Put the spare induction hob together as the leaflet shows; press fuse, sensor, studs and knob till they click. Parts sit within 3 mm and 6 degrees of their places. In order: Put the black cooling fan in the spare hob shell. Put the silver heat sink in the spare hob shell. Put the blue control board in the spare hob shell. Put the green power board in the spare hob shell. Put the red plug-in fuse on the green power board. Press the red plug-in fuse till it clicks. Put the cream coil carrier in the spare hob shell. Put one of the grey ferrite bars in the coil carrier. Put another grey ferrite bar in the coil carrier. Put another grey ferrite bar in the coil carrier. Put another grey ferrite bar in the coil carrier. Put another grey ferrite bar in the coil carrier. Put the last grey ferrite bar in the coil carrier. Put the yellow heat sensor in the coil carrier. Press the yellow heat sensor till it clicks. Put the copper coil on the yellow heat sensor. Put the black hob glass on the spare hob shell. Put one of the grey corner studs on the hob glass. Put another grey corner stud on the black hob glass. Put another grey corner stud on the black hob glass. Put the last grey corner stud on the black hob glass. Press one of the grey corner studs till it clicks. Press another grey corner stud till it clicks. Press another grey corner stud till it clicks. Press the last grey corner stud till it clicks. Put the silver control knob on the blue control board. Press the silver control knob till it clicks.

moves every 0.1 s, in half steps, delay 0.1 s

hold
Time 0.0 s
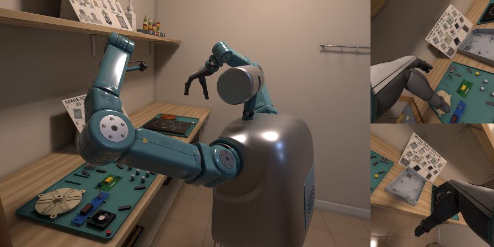C519 R516551504500600500421500561096t515488623i521606624m504606625e588526535 L436552427500600500579500439096t515512623i524395624m506394625e461546353

hold
Li501500500
Li502500500m501500500
Lm502500500
Li502500500
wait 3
L501504497500502500500
L505522488500512500500
L507544475500524500500
L510570459500538500500
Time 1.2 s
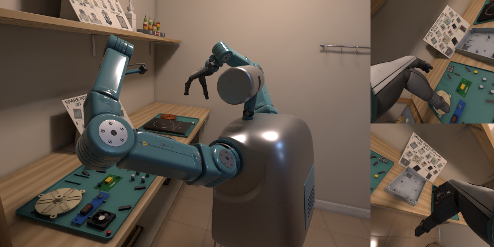C519 R516551504500600500421500561096t515488623i521606624m504606625e588526535 L437555426500600500575500434096t515512623i524395624m506394625e461548352

L514592450500548500500
L516602445500554500500
L518602442499556498500
L518602442499556498500
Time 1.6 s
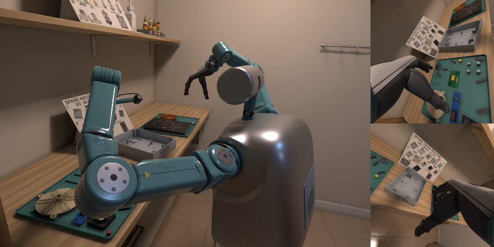C519 R516551504500600500421500561096t515488623i521606624m504606625e588526535 L440575415499600500547500412096t515512623i524395624m506394625e466563337

L518602442500554500500
L518604442500554500500
L518604442500556500500e548538464
Re497502499 L516602445500556500500e538534474
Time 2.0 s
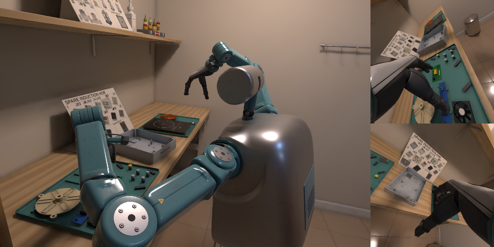C519 R516551504500600500421500561096t515488623i521606624m504606625e588526535 L444600401500600500503500400096t515512623i524395624m506394625e480578322

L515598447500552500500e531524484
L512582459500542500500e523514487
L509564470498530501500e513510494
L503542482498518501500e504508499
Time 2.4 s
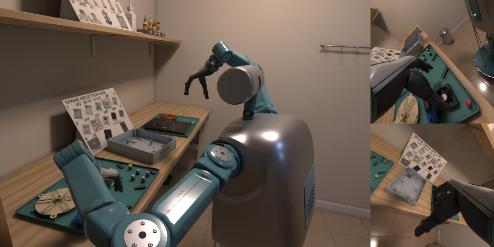C519 R516551504500600500421500561096t515488623i521606624m504606625e588526535 L447618391500600500472501404096t515512623i524395624m506394625e485582319

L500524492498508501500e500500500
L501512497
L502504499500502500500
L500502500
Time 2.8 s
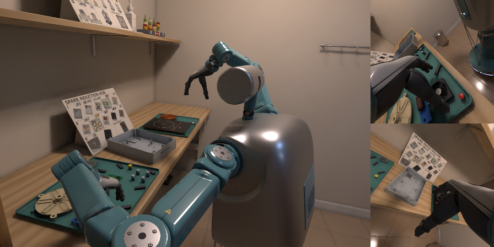C519 R516551504500600500421500561096t515488623i521606624m504606625e588526535 L447621390500600500468500405096t515512623i524395624m506394625e485582319

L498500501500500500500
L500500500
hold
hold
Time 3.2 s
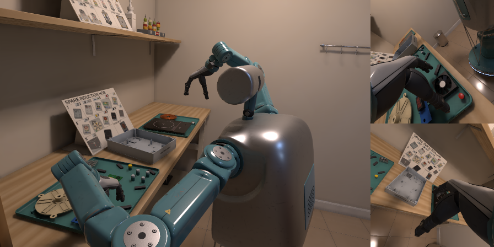C519 R516551504500600500421500561096t515488623i521606624m504606625e588526535 L447622390500600500468500405096t515512623i524395624m506394625e485582319

hold
L516492503500498500500
L531488505
L533492506500498500500
L525500505500498500500
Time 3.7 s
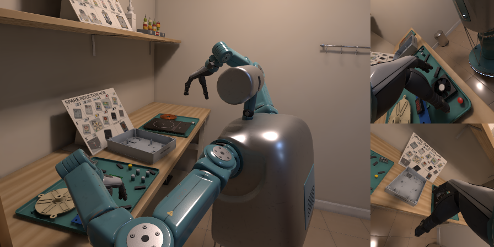C519 R516551504500600500421500561096t515488623i521606624m504606625e588526535 L450620391500600500469500405096t515512623i524395624m506394625e487583318

L514506504
L507508502
L502506499
L500504500
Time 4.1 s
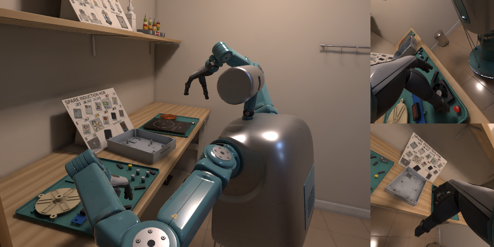C519 R516551504500600500421500561096t515488623i521606624m504606625e588526535 L454621392500600500469500405096t515512623i524395624m506394625e489583317

hold
hold
hold
Lt502499500i497506501m498515500
Li498517503m498526500
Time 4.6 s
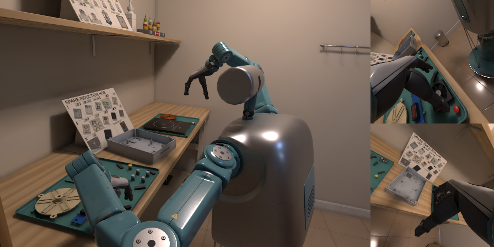C519 R516551504500600500421500561096t515488623i521606624m504606625e588526535 L454622392500600500469500405096t515512623i524395624m506394625e489583317

Li498523503m498524500
Li499523502m499520500
Li499518499m500514499
Li500512498m500510500
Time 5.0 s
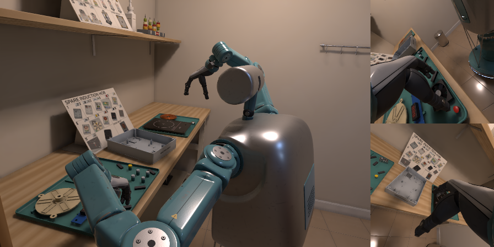C519 R516551504500600500421500561096t515488623i521606624m504606625e588526535 L454622392500600500469500405075t517511623i521420628m504423626e489583317

Li500507498
hold
hold
L500504500t500499501i500501500
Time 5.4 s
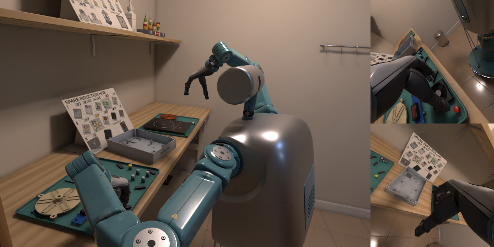C519 R516551504500600500421500561096t515488623i521606624m504606625e588526535 L454622392500600500469500405067t517511623i521429626m504430626e489583317

L499508503
L501512502t500500501
L500512500
L500516500
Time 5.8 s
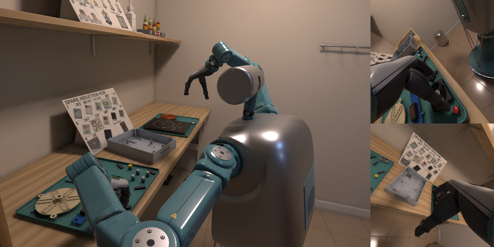C519 R516551504500600500421500561096t515488623i521606624m504606625e588526535 L454624392500600500469500405066t517511623i521430626m504430626e489583317

L500518500
L500516500t500501500
L500510500
Lt500498501
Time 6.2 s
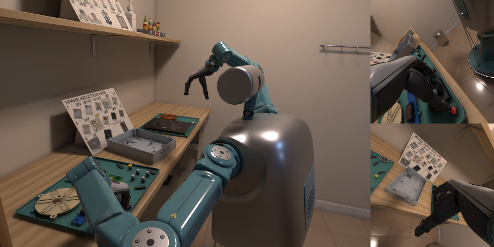C519 R516551504500600500421500561096t515488623i521606624m504606625e588526535 L454626392500600500470500405068t517513623i521430626m504430626e490583317

Lt499497501
hold
Lt499495501
Lt500499501i500505500m500505500
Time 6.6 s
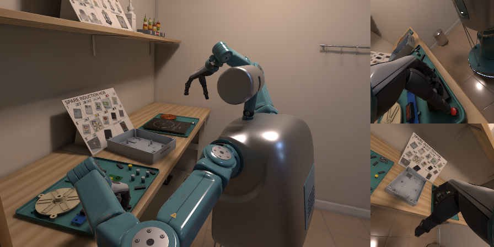C519 R516551504500600500421500561096t515488623i521606624m504606625e588526535 L454627392500600499470499405068t516513623i521430626m504430626e490583317

Lt500494501i500504500
Lt500491502i500504500m500505500
Lt499486503i500505500m500504500
Lt499482503
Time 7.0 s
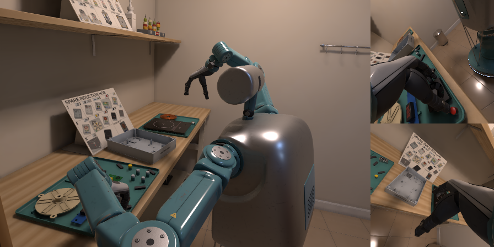C519 R516551504500600500421500561096t515488623i521606624m504606625e588526535 L454626392499600499470499405061t515511623i521435626m504436626e489583317

Lt500483503
Lt504483502m500502499
Lt506484502i500504499m501504499
Lm501507498
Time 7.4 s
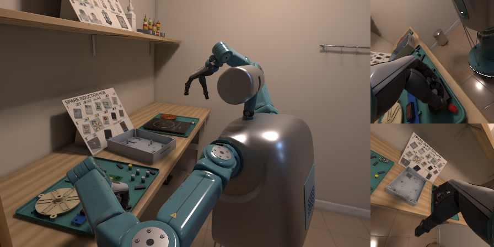C519 R516551504500600500421500561096t515488623i521606624m504606625e588526535 L454626392499600499469499405055t514505624i521435626m504435626e489583317

Lt504487502i500506498m501508497
Lt503489502i499508498
Lt503491502i499508498m500508497
hold
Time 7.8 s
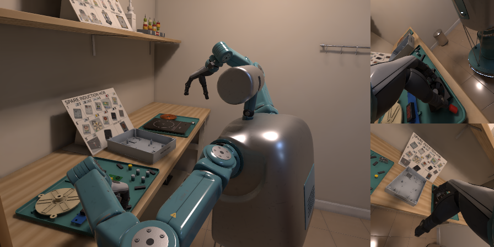C519 R516551504500600500421500561096t515488623i521606624m504606625e588526535 L454626392499600500469499405054t517506624i521436626m505437626e489583317

hold
L499484498
L499458498
L500430500t497500499i500499500m500497501
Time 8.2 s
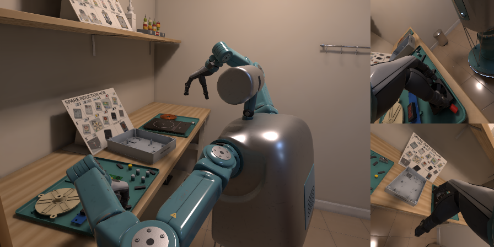C519 R516551504500600500421500561096t515488623i521606624m504606625e588526535 L454624392500600499469499405044t519500626i521441625m505442624e489583317

L501416502e484498509
L500426500t498506499
L500448500
L500470500t500501500
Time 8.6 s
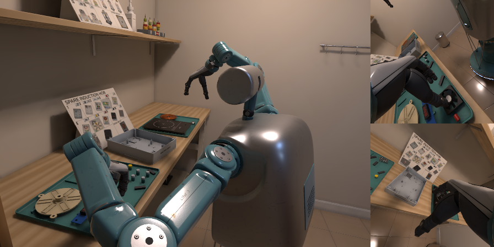C519 R516551504500600500421500561096t515488623i521606624m504606625e588526535 L454607392500600500470500405051t517504625i521439625m504438625e486582318

L500482500
L500492500
L500496500
hold
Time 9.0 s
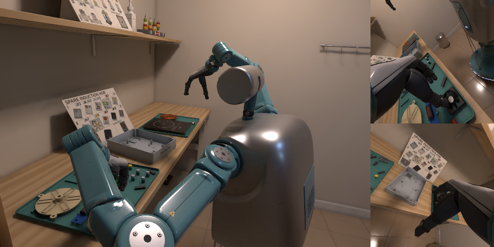C519 R516551504500600500421500561096t515488623i521606624m504606625e588526535 L454605392500600500469500405051t517504625i521438625m504438625e485581319

hold
hold
hold
B503495500
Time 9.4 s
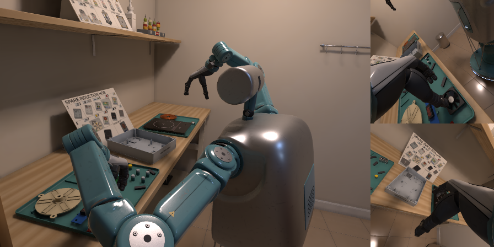C519 R516551504500600500421500561096t515488623i521606624m504606625e588526535 L454604392500600500469500405051t517504625i521438625m504438625e485581319

B509485500
B516474500
B522465500
B526458501
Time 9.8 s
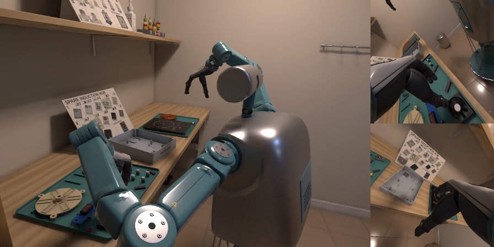C519 R517551516500600500421500561096t515488623i521606624m504606625e589526547 L455605404500600500469500405051t517504625i521438625m504438625e487581331

B529452501
B532449501
B533447500
B532448500
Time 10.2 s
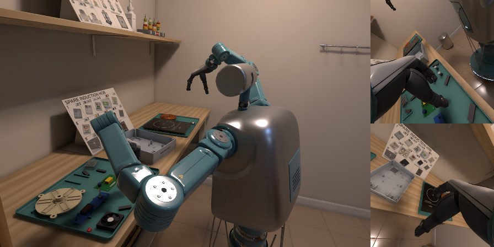C519 R519551539500600500421500561096t515488623i521606624m504606625e591526566 L458604427500600500470500405051t517504625i521438625m504438625e489581350

B530450501
B528455501
B524462500
B519470500
